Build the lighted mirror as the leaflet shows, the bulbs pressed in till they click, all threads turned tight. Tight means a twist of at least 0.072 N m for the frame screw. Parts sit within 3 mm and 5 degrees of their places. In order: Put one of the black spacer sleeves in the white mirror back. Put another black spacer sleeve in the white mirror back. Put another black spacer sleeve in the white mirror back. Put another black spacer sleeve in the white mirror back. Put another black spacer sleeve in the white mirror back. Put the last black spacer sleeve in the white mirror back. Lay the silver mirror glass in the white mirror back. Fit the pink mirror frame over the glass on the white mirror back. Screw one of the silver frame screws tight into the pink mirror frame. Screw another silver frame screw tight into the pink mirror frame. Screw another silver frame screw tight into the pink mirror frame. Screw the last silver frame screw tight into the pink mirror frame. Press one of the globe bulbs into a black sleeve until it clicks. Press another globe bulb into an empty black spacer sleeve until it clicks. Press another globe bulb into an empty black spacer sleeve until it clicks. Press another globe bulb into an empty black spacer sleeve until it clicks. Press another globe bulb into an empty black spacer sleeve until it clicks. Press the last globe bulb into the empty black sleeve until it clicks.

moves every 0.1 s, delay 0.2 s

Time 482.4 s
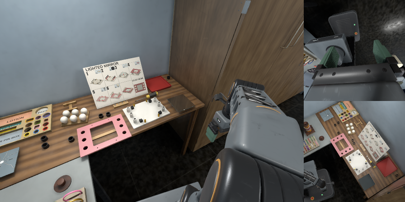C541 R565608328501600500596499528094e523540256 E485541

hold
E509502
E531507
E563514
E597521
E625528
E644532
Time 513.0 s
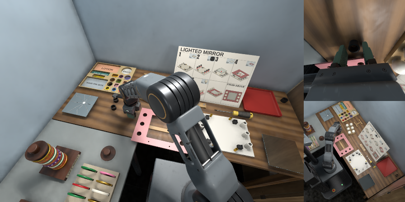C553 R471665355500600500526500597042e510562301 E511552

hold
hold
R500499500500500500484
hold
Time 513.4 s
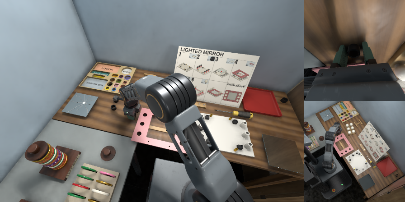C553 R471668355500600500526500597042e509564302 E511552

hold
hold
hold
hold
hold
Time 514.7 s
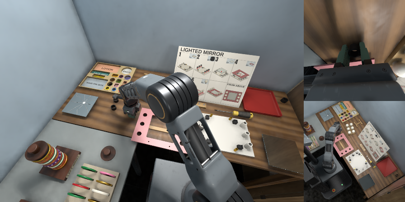C553 R471665355500600500526500597029e510562301 E511552

R549465494
R557474493
R561483493
R564491493
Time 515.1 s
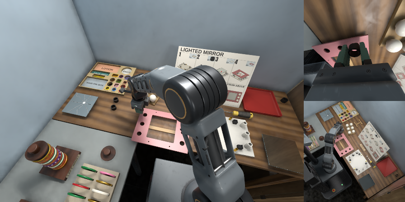C553 R485650353499600501526500597029e521551294 E511552

R565495492
R565498492
R565500492
R565501493
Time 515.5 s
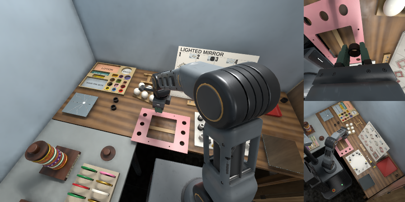C553 R511645350499600500526500596029e533543287 E511552

R564500493
R565500492
R565500492
R566500493
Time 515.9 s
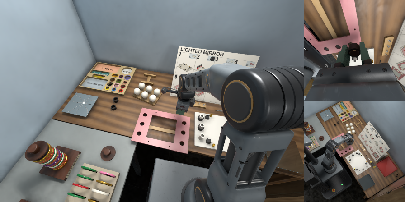C553 R538645347499600500526500596029e543541283 E511552

R566500493
R565501493
R565501493
R565501493
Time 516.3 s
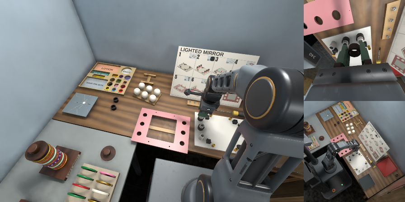C553 R565645344500600500526500596029e551540281 E511552

R566502493
R566505493
R564507494
R559510494
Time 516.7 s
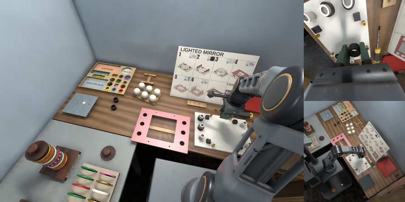C553 R592645341500600500526500597029e561542283 E511552

R552514494501500500500
R534518496
R517518499500500499500
R505512500
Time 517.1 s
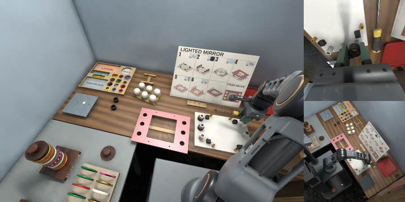C553 R616649338500600500526500597029e573548287 E511552

hold
hold
hold
R501503500
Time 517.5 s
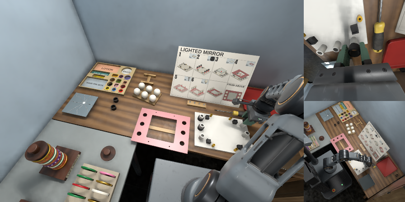C553 R620654338501600500526500597029e576551289 E511552

R501506498
R501505498
hold
hold
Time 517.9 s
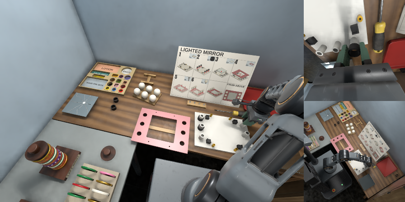C553 R620655338500600500526500597029e577551289 E511552

hold
R500502500
R501503500
R501504500
R500503500
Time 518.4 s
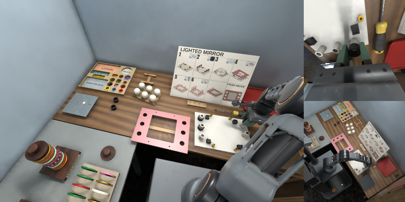C553 R621656338501600500526500597029e577551289 E511552

R499504500
R499506500
R500500500
hold
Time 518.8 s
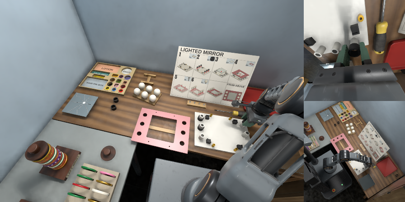C553 R621656338501600500526500597029e578552290 E511552

hold
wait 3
R499500500
hold
R499500500
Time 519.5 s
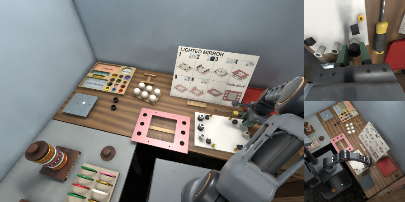C553 R621656338501600500526500597029e578552290 E511552

R499500500
hold
R499501500
hold
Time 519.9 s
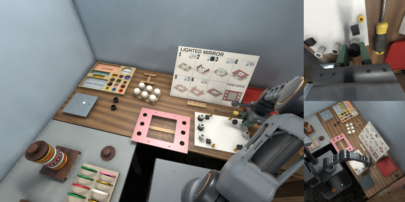C553 R620656337500600500526500597029e577552290 E511552

R500501500
R500501500
R500503500
R500505500
R500506500
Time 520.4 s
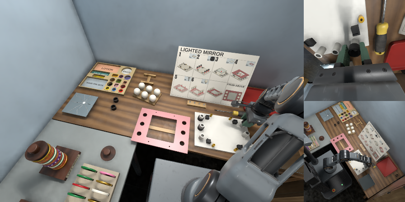C553 R620657337501600500526500597029e577552290 E511552

R500505500
R500505500
R500506500
R500506500
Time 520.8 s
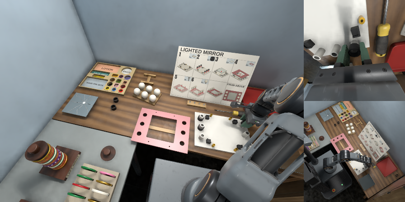C553 R620659337501600500526500597029e578553291 E511552

R500505500
R500505500
R500505500
R500506500
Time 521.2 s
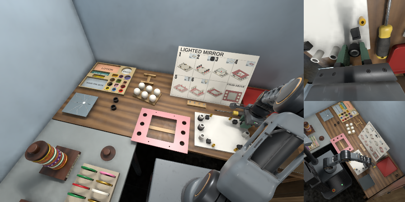C553 R620662337500600500526500597029e579554291 E511552

R500506500
R500505500
R500504500
hold
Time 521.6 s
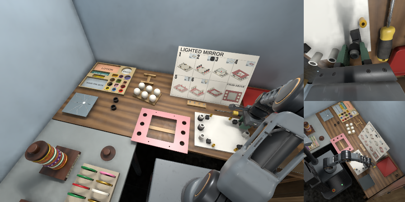C553 R620664337500600500526500597029e580555292 E511552

R500501500
hold
hold
R500500500500500500510
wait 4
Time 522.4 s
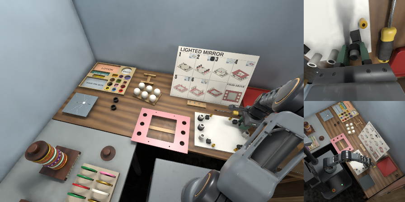C553 R620665337501600500526500597029e580555293 E511552

hold
R500497500
R500489500
R499480500
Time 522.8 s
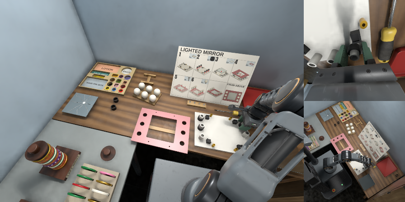C553 R620665337500600500526500597039e580555293 E511552

R496472501
R486470503500502500500
R466475506500505500500
R447483508500507500500
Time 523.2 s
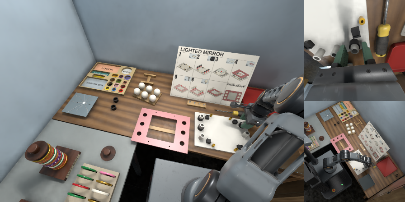C553 R620658338501600500526500597039e577552290 E511552

R437489510500509500500
R435492511500509501500
R434495511500509501500
R433498511499510501500
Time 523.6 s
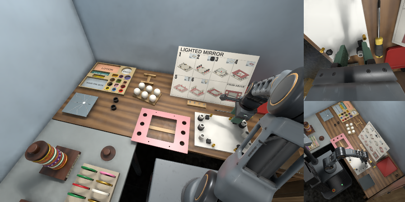C553 R601649341501600501535499594039e566545286 E511552

R432500511499510500500
R432500511500509500500
R433500511500509501500
R433500511500510501500
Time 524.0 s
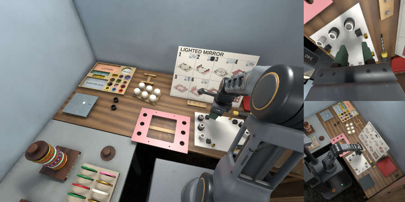C553 R573648345501600500547500588039e554542285 E511552

R433501512500510501500
R433501512500509501500
R433501512500509501500
R433501511500509500500
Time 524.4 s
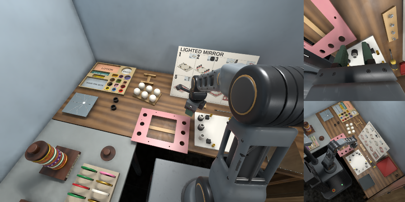C553 R545648349501600500559499581039e545542286 E511552

R432500512500509500500
R432500512500509501500
R433501512500510501500
R433501512500510501500
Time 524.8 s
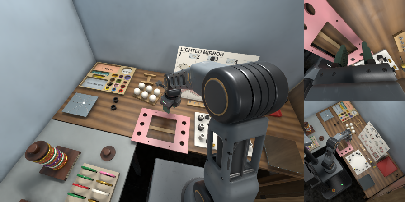C553 R518648354501600500569499573039e535545290 E511552

R433501512500509501500
R432501512500509500500
R432503512500509500500
R432505512500509501500
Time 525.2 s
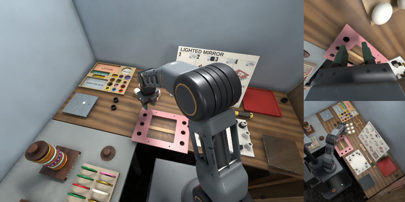C553 R490648358500600500578500563039e522551296 E511552

R432507512501510501500
R434510512501510501500
R439514511500508500500
R449517509500507500500
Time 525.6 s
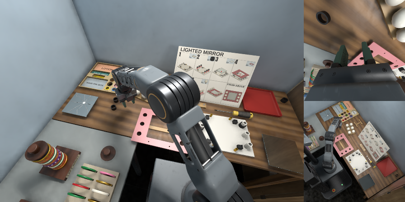C553 R462649363500600500586500552039e508564301 E511552

R467519506
R485518503500502501500
R496511502500501501500
hold
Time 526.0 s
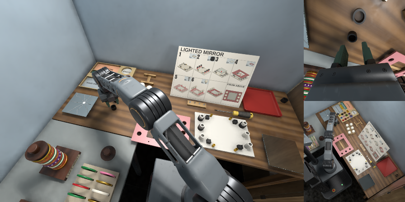C553 R441655366501600500590499543039e496582306 E511552

hold
R500506501
R500512502
R500518503
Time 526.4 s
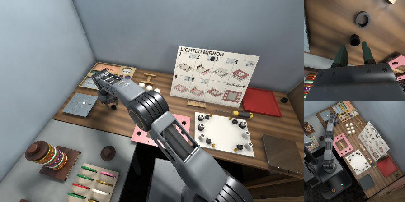C553 R440658366500600500591500542039e495585306 E511552

R500519503
R500518502
R500514501
R501508500
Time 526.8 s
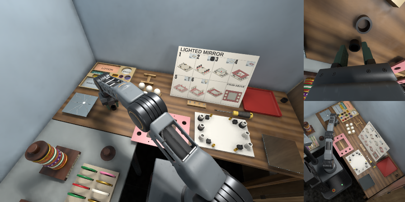C553 R440664367500600500591500542039e494589308 E511552

hold
hold
R500500500500500500487
hold
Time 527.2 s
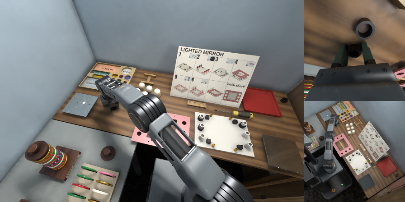C553 R440668367500600500591500542039e494591308 E511552

hold
hold
hold
hold
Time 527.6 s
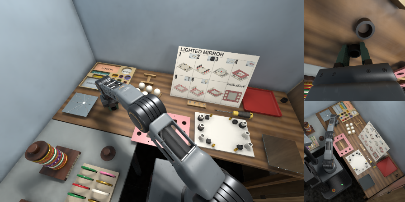C553 R440668367500600500591500542030e494591308 E511552

R500500500500500500494
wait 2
R500491500
R503482499
R516475496
R532475492
R547477488
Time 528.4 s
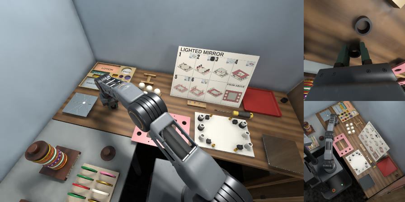C553 R441663367500600500591500542030e495589308 E511552

R557480485500500500500
R561482484
R562482484
R562483484
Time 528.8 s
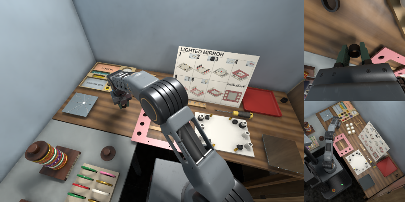C553 R461655362499600501591500542030e505568303 E511552

R562485484
R562487484
R563489484
R564493484
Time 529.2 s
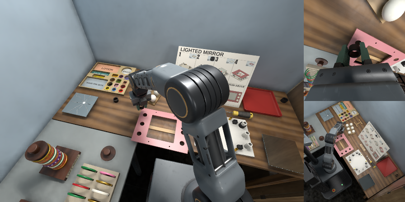C553 R487648356499600501591500542030e520552295 E511552

R564496484
R564498484
R564499484
R564500484
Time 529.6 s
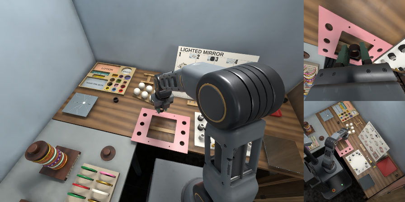C553 R513645349499600501591500542030e533544287 E511552

R564500485500500500500
R563500485
R563501485
R564501485
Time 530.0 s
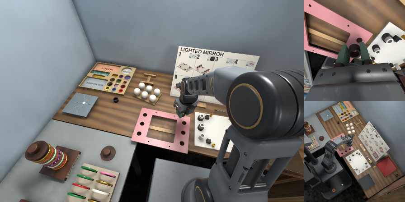C553 R540645342499600501591501542030e543540280 E511552

R565502485
R565503484
R564504485
R565505485
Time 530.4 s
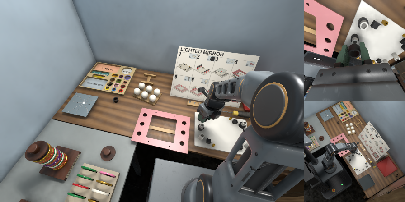C553 R566646336499600501591501542030e550538276 E511552

R565506485
R565507485
R564507485
R560506486
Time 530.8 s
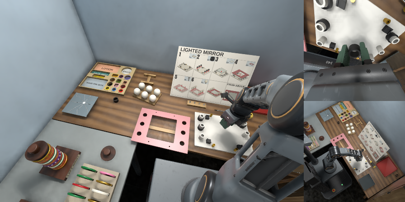C553 R592648329499600500591501542030e559540277 E511552

R553507488
R536511492
R518515496
R506511499
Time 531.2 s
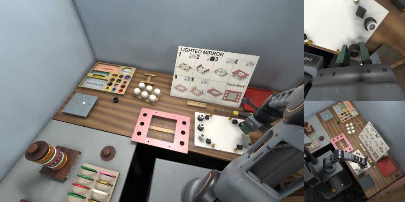C553 R615651324499600500591501542030e570544279 E511552

R503505501
hold
hold
R500500500
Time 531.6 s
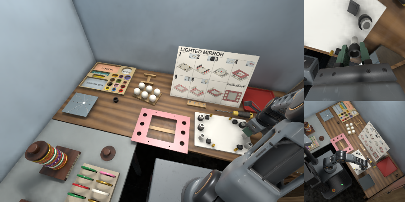C553 R618655323500600500591500542030e574546281 E511552

R500502501
R500504501
R500505501
R500504500
R500503500
